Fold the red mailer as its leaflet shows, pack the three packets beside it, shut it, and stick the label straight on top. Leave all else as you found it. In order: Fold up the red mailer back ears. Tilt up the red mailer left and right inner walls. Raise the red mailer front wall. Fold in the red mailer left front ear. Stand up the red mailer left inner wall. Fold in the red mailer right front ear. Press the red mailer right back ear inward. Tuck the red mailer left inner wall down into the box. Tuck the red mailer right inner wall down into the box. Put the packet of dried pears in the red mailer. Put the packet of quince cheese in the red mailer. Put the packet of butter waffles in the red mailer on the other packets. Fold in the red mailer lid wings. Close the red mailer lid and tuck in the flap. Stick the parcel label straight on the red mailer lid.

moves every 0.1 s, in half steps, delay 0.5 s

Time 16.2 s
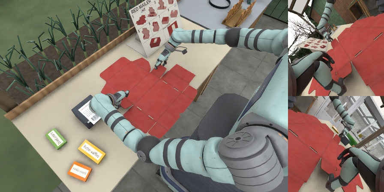C557 R531696425486598488428481433030t513510591i513570591m505536562e615634423 L482696367510598516446519418031t512490591i513430591m505463562e512650290

R474502467511500488500t500498500 L528504533485500507500t501503500
R474506467512500487500t500497500 L528508530485500507500t501504500
R473510469511500488500t500496500 L528512530487500508500t501504500
R475516470507502490500t500496500 L525518527490498507500t501505500
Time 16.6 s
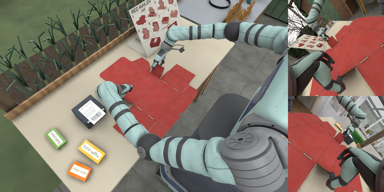C557 R526691419497600498427496432027t513513590i513570591m505536562e609627424 L487691372501600504446504416027t512486590i513430591m505463562e512648294

R477520474505508494500t499496500 L524522525493492503500t500505500
R481524479499514502500t499495500 L516526522502484497500t500505500
R483530486492520511500 L510532517512480494500t501505500
R487534493487524518500t499494500 L506536512519476491500t500507500
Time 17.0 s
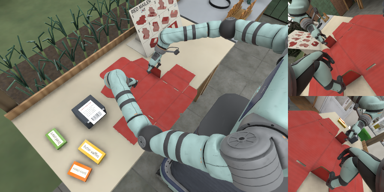C557 R521691412507600507427510433028t513513590i513570591m505536562e600624421 L492691379494600492446490417028t513487590i513430591m505463562e514645302

R487536493485524521500t498492500 L506536512524476487500
R490522493486522522500i499504500 L506522509524478490500t500504500i500497500e508524469
R497516493489522522500i500505500 L508518503523480495500t500502499i500496500e500518466
R501514496492520519500t500500499i499506499 L506516499520482497500t500501499i500495500e501514471
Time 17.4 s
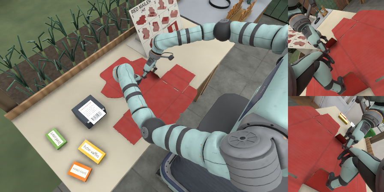C557 R515694407510599508422512439025t514514590i513567591m505536562e597625417 L497694385494599490453488413026t514486590i513432591m505463562e517646305

R501514498494516515500t501501499 L502514497515484496500t500499499
R503516502497514510500 L498516496510486497500
R503512502499512504500t501501499i500499500 L495514497504490501500t500498499i500501500
R502506501t501501499 L498508496502494501500
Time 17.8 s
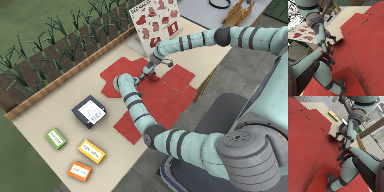C557 R513701407495600497412494453033t512506591i513567592m505536562e603633417 L497701388502600506469506405034t513494591i513433592m505463562e519652298

Ri500498500
L500504500t500500499i500501500
Rt502500499i500499500 Lt500500499
hold
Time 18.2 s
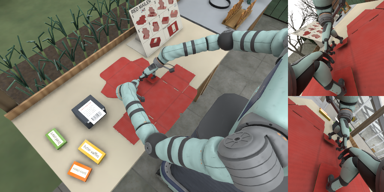C557 R512705407485599494408484465034t512507591i512572591m505536562e607637416 L497704388503599516481516403035t513493591i513429591m505463562e520654294

hold
R514480505501490498500 L496482485498510499500
R528458513502480497500e515472530 L491460471496520499500
R534446517502476494500e520466534 L490446463494526501500
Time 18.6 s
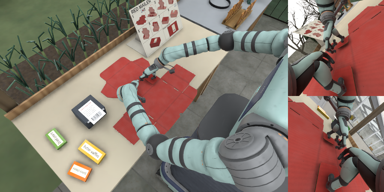C557 R513705407485599495407484466032t512509591i513570591m505536562e607637416 L496705388502599516482516403032t513491591i513430592m505463562e521655294

R543446516502474494500e523472529 L493448455493528503500
R563458511502472497500t499500500 L498460434496528502500t500501500
R586474507502470497500 L505474415497528500500
R597486506500470497500 L511488402498530499500
R601494503498470499500 L512494401498530499500
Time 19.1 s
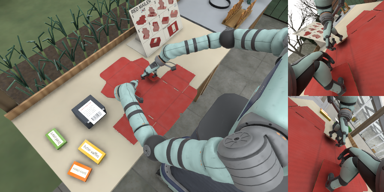C557 R517698410488599495412487455031t514509591i513570591m505536562e610632421 L494698383503599512470513405031t513490591i513430592m505463562e516653291

R600500508498474499500 L508500400498526499500
R598506514498478499500 L502506401498522499500
R592516522498482499500 L494516405498516499500
R587524530 L484524410500510497500
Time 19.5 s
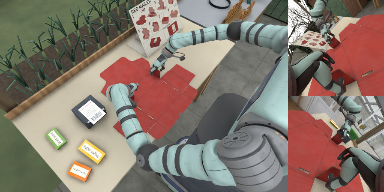C557 R534692412492599494423490437031t513510591i513570591m505536562e623629428 L495693366504599509451510414032t513491591i513430592m505463562e512652278

R579530537501496498500 L476530416
R572534537 L474534423500502500500
R558536532e526506494 L477536436
R544534524 L482536453
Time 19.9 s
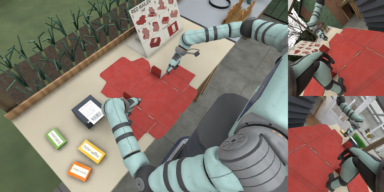C557 R553694415492599493433489426031t513510591i513570591m505536562e639629430 L496694347505600508438510422032t513491591i513430592m505463562e512652261

R525530513 L491530474
R508524503 L499522492
R500512500500500500500 L501512498
hold
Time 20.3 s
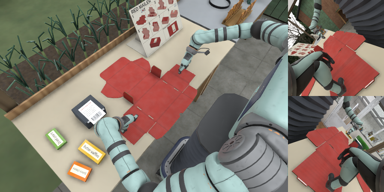C557 R569701423493599493436490424031t513510591i513570591m505536562e649630428 L490701329506599509436511424032t513491591i513430592m505463562e514652252

hold
Rt500499500
R500498497 L503502500t501500500
R497496493 L509500504
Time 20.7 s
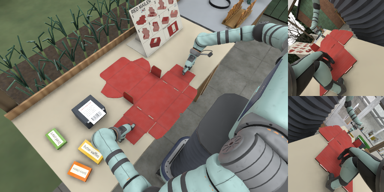C557 R574708425493599492436490424031t513510591i513570591m505536562e650632427 L489707325507599509436511424032t513491591i513430592m505463562e515653252

R493496490 L516498509
R491496489 L515498510
R495496489 L511498508
R497494490 L508496506t500499500
R497494493 L506496505
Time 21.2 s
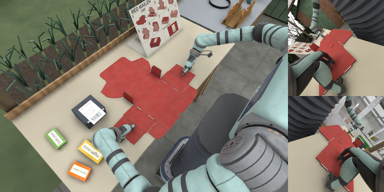C557 R574707425493599493436490424031t513509591i513570591m505536562e650632427 L489707325506599508436510424032t512491591i513430592m505463562e516653252

R498490496496498502500t500503499 L505492503502500497500
R500486497494498505500t500504499 L503488502506500495500t499496499
R498484496491500509500t499505499 L503484502510500493500
R498480496489500509500t499505498 L504480501511500491500t499495498
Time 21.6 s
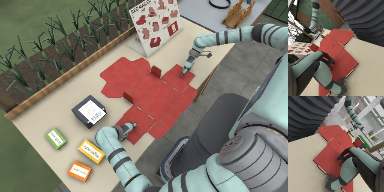C557 R572707424493600493436490424034t513507591i513570591m505536562e649632427 L491707326506600508436510424034t513493591i513430592m505463562e516654252

R499476494489500509500 L505476503511500491500
R497474490490500510500t498506497 L506472505510500493500t498494498
R494472488 L509470509506500495500
R490472486497500500500 L512470514t498494497
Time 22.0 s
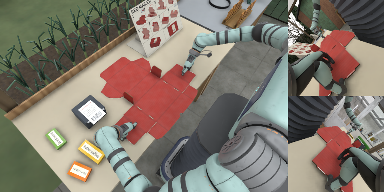C557 R572705424491599490436486424034t514506592i513570591m505536562e650632427 L491706327509599511436514424034t514493592i513430592m505463562e516653251

R485472480503500495500t499505498 L516472519496500502500e499500504
R480474476509500491500t499505498 L521474522490500507500
R477476471513500489500 L525476527487500511500t498494497
R475480467514498488500 L528480533486500512500
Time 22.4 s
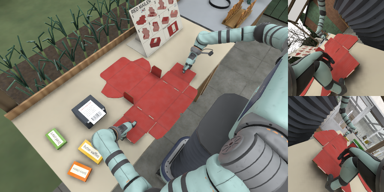C557 R572700423485597483438477425033t513507592i513570591m505536562e652632427 L491701327514597518437522426033t513493592i513430592m505463562e515653250

R473486466514498488500e468476514 L530484537485502511500t499495498
R471490465511500488500 L530490537486502509500
R468496465511500488500 L529498538489500509500
R468502465513498489500t500500499 L529502538489500509500t500500499
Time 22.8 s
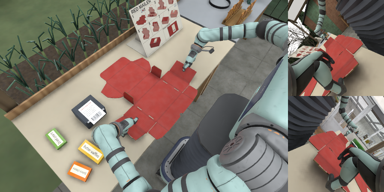C557 R570694421490599489436485425031t513509591i513570591m505536562e651626430 L493694329509599512437515424032t513491591i513430592m505463562e514651250

R470506466513498489500t500499500 L530508537487500508500
R472510467511500488500t500497500 L527512534487500508500t500503500
R475514470509500491500 L523514529490500507500t500505501
R480514476506500495500t499496500 L520516524495500504500t500506501
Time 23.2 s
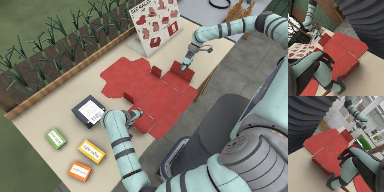C557 R565690414499600500435500424027t512513590i513570591m505536562e644621433 L499690335499600500436499423027t512487590i513430592m505463562e511649254

R488512486t499495501 L511512513t500506501
L503508502500500500500t500506501
Rt499495500 Lt500506500
hold
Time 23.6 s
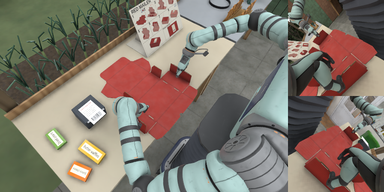C557 R559690407508599510436513424027t513513590i513570591m505536562e634621433 L505691343491599490436487424026t513485589i513430592m505463562e509649262

Rt500496500 Lt500505500
hold
hold
R512492514490500507500 L486492485510500490500
